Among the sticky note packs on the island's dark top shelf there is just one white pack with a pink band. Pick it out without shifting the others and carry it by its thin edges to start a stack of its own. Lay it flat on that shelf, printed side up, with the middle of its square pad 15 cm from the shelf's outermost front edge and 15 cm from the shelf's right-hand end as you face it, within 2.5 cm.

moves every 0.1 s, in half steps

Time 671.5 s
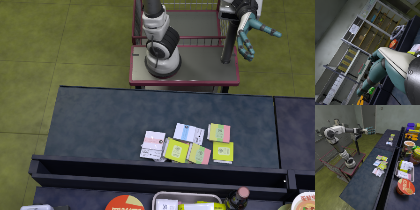C562 R578732422559488420420500440096t515488623i521606624m504606625r487607622e483713501

R501498502
R493506500503502501500
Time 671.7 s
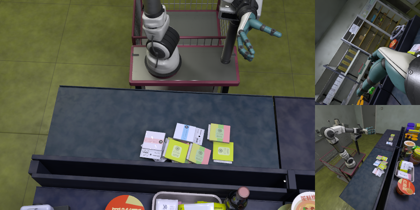C562 R578732422559488420420500440096t515488623i521606624m504606625r487607622e483713501

R478516496508506502500
R460528490517508503500
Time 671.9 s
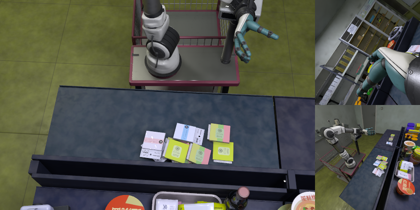C562 R575735421557492418418502442096t515488623i521606624m504606625r487607622e482713501

R448540487524512503500
R438550483528514503500
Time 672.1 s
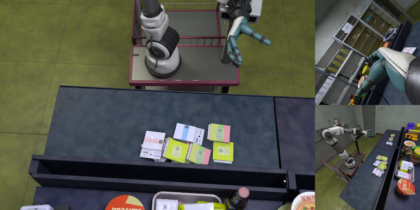C562 R568740419554500416416506446096t515488623i521606624m504606625r487607622e478714503

R431558479531516503500
R424558476532518505500
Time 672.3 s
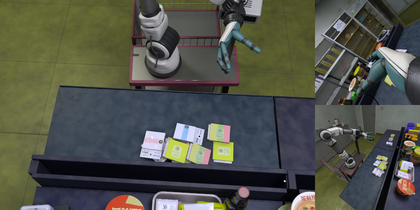C562 R561747417549511413413511452096t515488623i521606624m504606625r487607622e475715504

R424560476533518507500
R424560476535518506500e472508504
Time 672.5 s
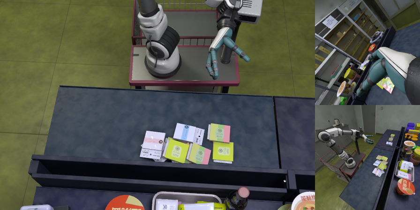C562 R552754414543522412410515460096t515488623i521606624m504606625r487607622e472716506

R424562476534518504500e475506502
R425560478534518504500e482506502
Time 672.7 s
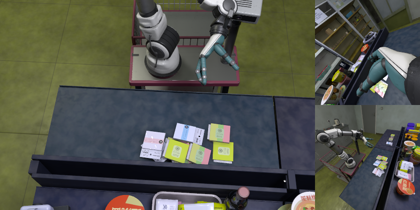C562 R543761411537533413407518467096t515488623i521606624m504606625r487607622e469717506

R424560476535518506500
R426558475532516505500
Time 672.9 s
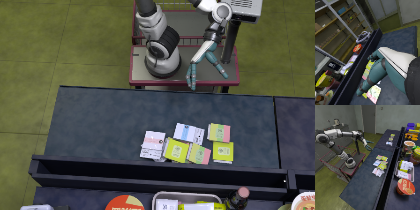C562 R537766409532542415406520474096t515488623i521606624m504606625r487607622e468717506

R425560473532518505500
R426560475532518505500
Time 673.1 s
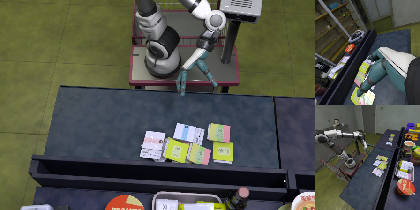C562 R527775405525555420404521484096t515488623i521606624m504606625r487607622e468717507

R425560473535518506500
R424560472535518506500e519492482
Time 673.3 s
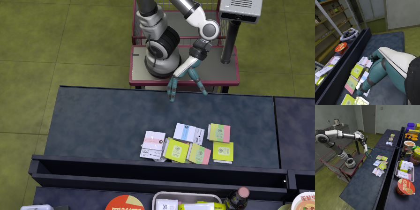C562 R518782403519565427402521493096t515488623i521606624m504606625r487607622e469717506

R426560472532518505500e527490475
R425562473532518505500
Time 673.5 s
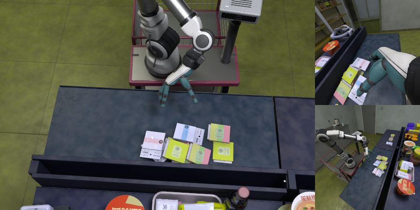C562 R510790400513574434402519502096t515488623i521606624m504606625r487607622e472716504

R425562473532518505500
R431554476530516506500
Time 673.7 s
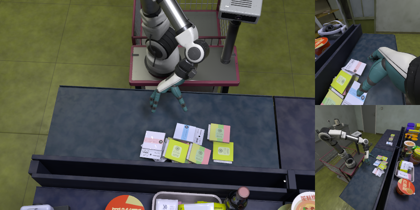C562 R501797397508581442402517510096t515488623i521606624m504606625r487607622e476714500

R440546478527514504500
R453536483521512503500
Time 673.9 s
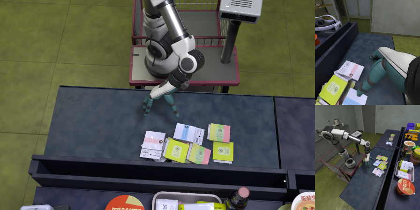C562 R495802395505586450402515516096t515488623i521606624m504606625r487607622e482713497

R469526489514508503500
R482512495507504503500
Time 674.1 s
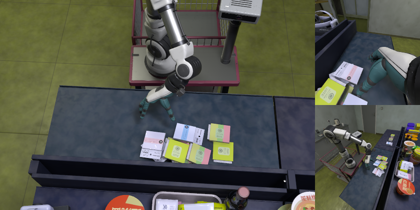C562 R492805394503589454403513519096t515488623i521606624m504606625r487607622e486712493

hold
R501498502
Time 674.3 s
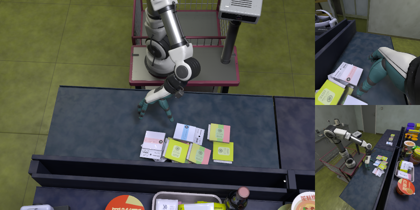C562 R491805394503589454403513519096t515488623i521606624m504606625r487607622e487712493

R504498502500500500500
hold
hold
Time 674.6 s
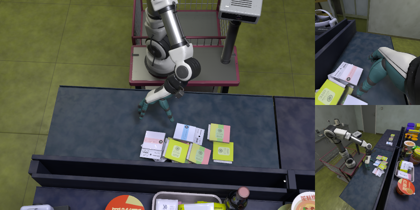C562 R491805394503589454403513519096t515488623i521606624m504606625r487607622e487712493

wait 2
R502494503
hold
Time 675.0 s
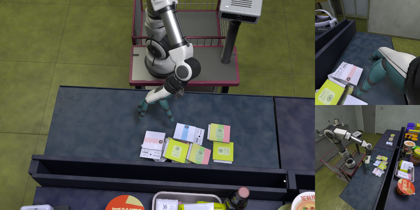C562 R492805394503589454403513519096t515488623i521606624m504606625r487607622e487712493

hold
hold
Rm500499500
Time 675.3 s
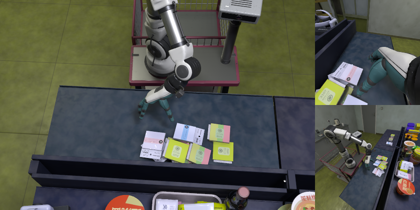C562 R492805394503589454403513519096t515488623i521606624m504606625r487607622e487712493

Ri498500500m500485500r500492501
Ri496500500m500453485r500462496
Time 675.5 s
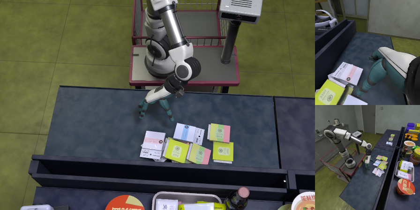C562 R492805394503589454403513519096t515488623i520606624m504596625r487601622e487712493

Ri495500500m501445465r502437471
Rm502459453r502447450
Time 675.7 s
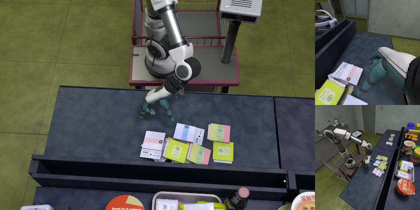C562 R492805394503589454403513519076t515488623i517605624m505553601r488553606e487712493

Ri498500500m502483464r503473454
Rm501495483r501496473
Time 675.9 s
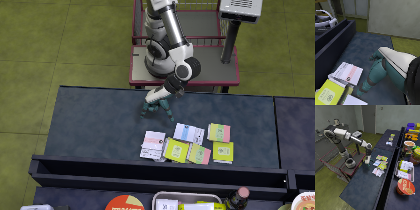C562 R492805394503589454403513519071t515488623i516605624m506545577r490539573e487712493

hold
Rm500499499r500501496
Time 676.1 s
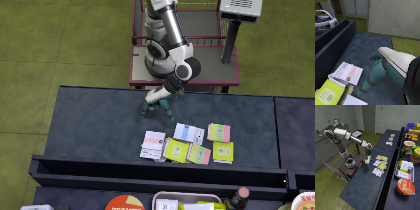C562 R492805394503589454403513519072t515488623i515605624m506544575r490540568e487712493

R500502500t500505501i500496501r500500498
R498512494
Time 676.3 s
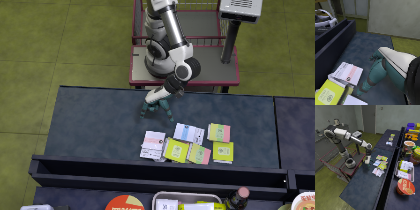C562 R491805393503589454403513519067t515491624i516603625m506543575r490540566e487712493

R494524484t500507501i500495501
R491534479498500501500t500506501i500494501m500500499
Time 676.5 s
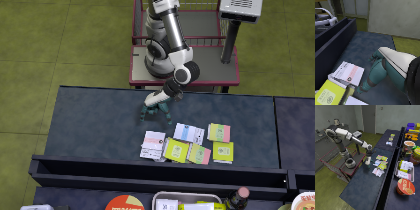C562 R490809391503589454403513519062t515494624i516600625m506543575r490540566e490712491

R494536480t500510502i500489502m500500497r500500498
R497528485497500499500t499500500i500499500m500501500r500500501
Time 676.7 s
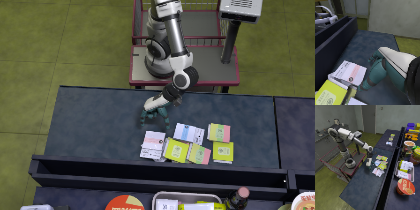C562 R490813389502589454403513519054t515500625i516594626m506543573r490540565e494712487

R498518489t500498499m500500501r500500501
R499510496t500496499r500500501
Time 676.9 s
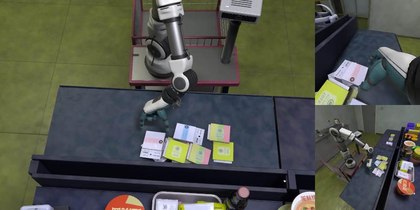C562 R489815388503588453403513519058t515497625i516597626m506544574r490540566e496712485

R502504499
R503500501
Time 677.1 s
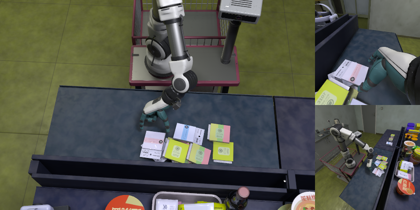C562 R489815387503588453403513519059t515496624i516598625m506543574r490540566e497712484

hold
hold
hold
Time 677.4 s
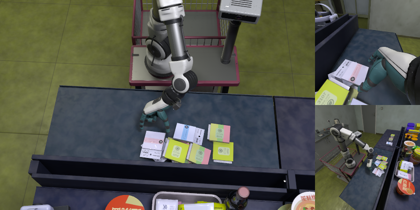C562 R489815387503588453403513519060t515496624i516598625m506543574r490540566e497712484

R502506499
R501514494
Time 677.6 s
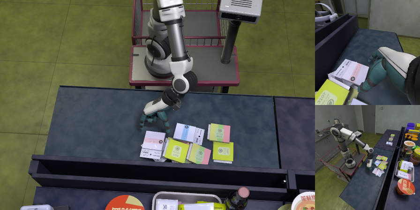C562 R490816387503588453403513519060t515496624i516598625m506543574r490540566e498712484

R502520489
R501522487
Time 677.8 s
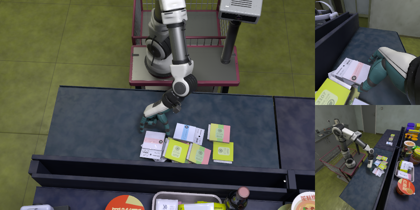C562 R490819385503588453403513519060t515496624i516598625m506543574r490540566e501712481

R502520489500498500500
R503514493
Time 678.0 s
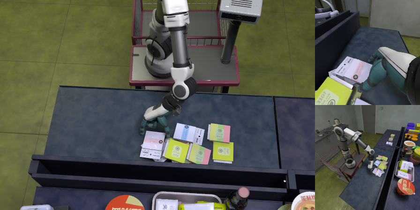C562 R490821384503588453403513518060t515496624i516598625m506543574r490540566e504713479

R501508497
R502504499
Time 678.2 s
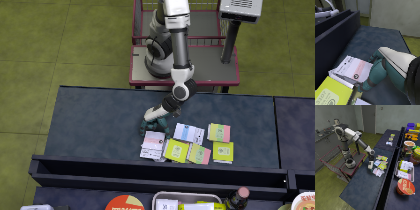C562 R490822384503588453403513518060t515496624i516598625m506543574r490540566e505713478

hold
R501498502
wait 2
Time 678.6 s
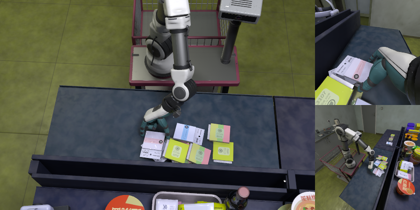C562 R490823383503588453403513518060t515496624i516598625m506543574r490540566e505713477

R501496502498500501500t500506500i500494500
Rt500502500i500497500
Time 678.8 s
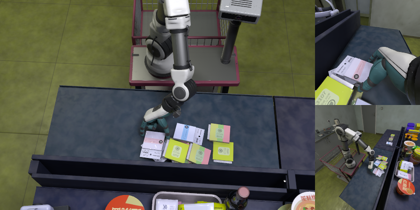C562 R490822383503588453403513518057t515497625i516596625m506543574r490540566e505713477

R502498503498502501500t500507501i500493501m500500498r500500498
Rt500504500i500495500m500501500r500500499
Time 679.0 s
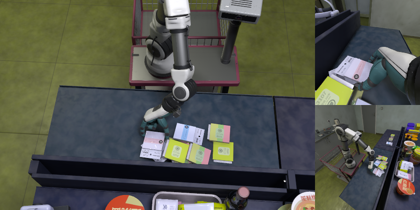C562 R490822383503588452403513519053t515500625i516593626m506543574r490540566e505713477

Rm500500501r500500501
R501496502t500501500i500499500m500500501r500500501
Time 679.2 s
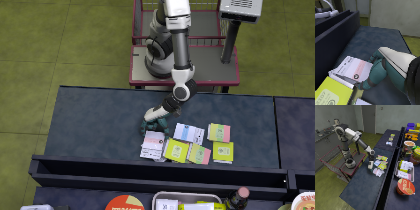C562 R490823383502588452403513519051t515501625i516591626m506544574r490540565e506713477

R499492506t500507501i500494501m500500498r500500499
R497486509t500513501i500488501m500500497r500500497
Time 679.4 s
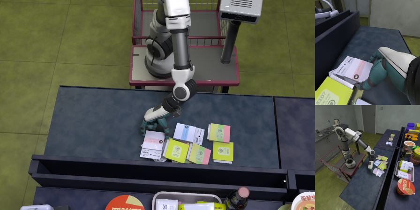C562 R489822384502588452403513519051t515501625i515591626m506544574r490540566e505713477

R491476516t500513501i500487501m500500497r500500497
R486466522t501514500i501486500m500500497r500500497
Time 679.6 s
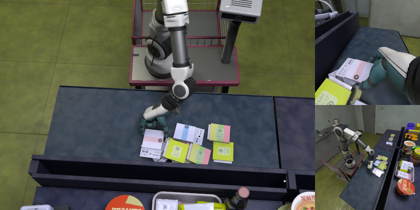C562 R489820385502588452403513519050t515502625i515590626m506544572r490540564e502712480

R467464529500504500500i501486500m500500497r500500497
R446468534501508502500m500500497r500500497
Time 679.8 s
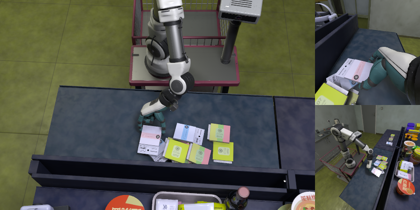C562 R485817388502588452403513520049t515502625i515590626m506544570r490540562e497712484

R427476534503512505500i500487500m500500497r500500497
R415484535503514505500
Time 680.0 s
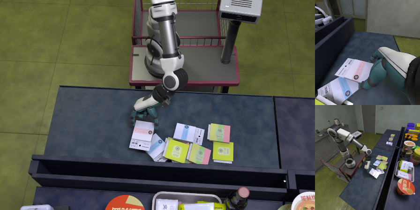C562 R478814391499588453404511524049t515502625i515590626m506544568r490540560e492712488

R411490535503514505500m500500497r500501497e468502521
R408492535503516505500e473502518
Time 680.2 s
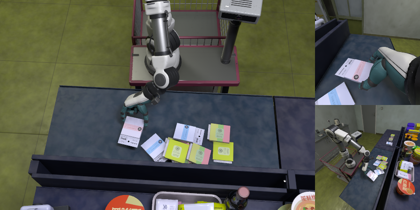C562 R468813395495589455405510529049t515502625i515590626m506544567r490541558e489712491

R408494535504516507500t500513500m500500497
R410494534504514507500r500501499
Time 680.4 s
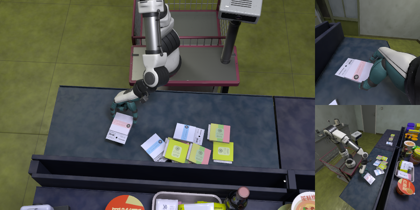C562 R458813398491590456406508534049t515502625i515590626m506544565r490541557e487712492

R410496534503514505500
R411498533502516506500m500501499r500501499
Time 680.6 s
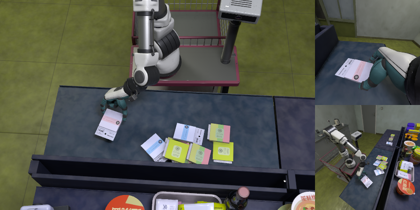C562 R448813402488590458408506539050t515502625i515590626m506544564r490542557e486712493

R410502534502516506500
R414506533504514507500
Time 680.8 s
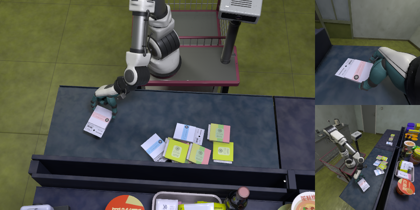C562 R438813405484590460410504544050t515502625i515590626m506545563r490542556e487712493

R428512529503512505500
R448516523501510504500
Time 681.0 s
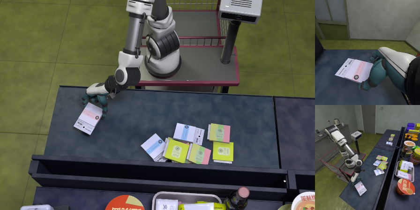C562 R429815408481590462412501548050t515502625i515590626m506545563r490542556e490712489

R473518513
R488516508501502502500
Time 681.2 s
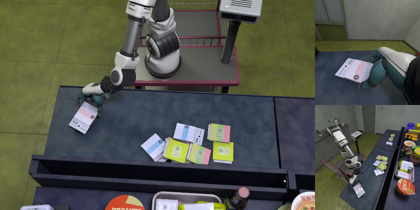C562 R425817410479590462414501550050t515502625i515590626m506545563r490542556e492712485

R498508504
hold
